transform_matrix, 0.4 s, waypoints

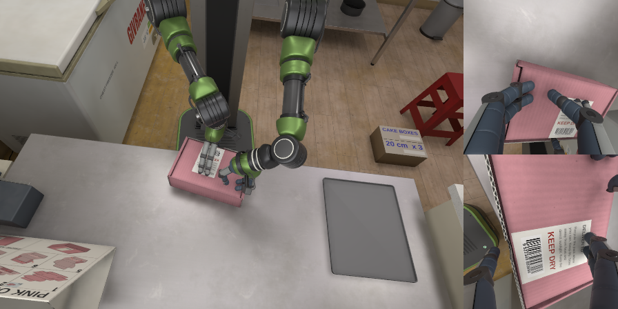R 494 -30 842, 32 -9 -94, 90 -29 33, 126, tips 0 -75 145, 12 75 146, -12 75 146. L 607 38 876, 0 -24 -97, -11 -96 24, 20, tips 0 19 145, 12 -18 147, -12 -18 147. Base. Camera 955 -34 1624, -51 8 -85, 2 100 8
right matrix: 0.306 0.897 0.318 0.494 0.952 -0.291 -0.095 -0.030 0.008 0.332 -0.943 0.842; gripper: 0.126; thumb: 0.000 -0.075 0.145; index: 0.012 0.075 0.146; middle: -0.012 0.075 0.146
left matrix: 0.994 -0.111 -0.003 0.607 -0.108 -0.965 -0.240 0.038 0.024 0.238 -0.971 0.876; gripper: 0.020; thumb: 0.000 0.019 0.145; index: 0.012 -0.018 0.147; middle: -0.012 -0.018 0.147
base: 0.000 0.000 0.000

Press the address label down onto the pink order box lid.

right matrix: 0.295 0.908 0.297 0.501 0.956 -0.281 -0.088 -0.033 0.003 0.310 -0.951 0.838; thumb: 0.000 -0.076 0.146; index: 0.012 0.071 0.148; middle: -0.012 0.070 0.148
left matrix: 0.994 -0.112 0.000 0.606 -0.109 -0.965 -0.238 0.039 0.027 0.237 -0.971 0.868; gripper: 0.034; index: 0.012 -0.032 0.151; middle: -0.012 -0.028 0.149
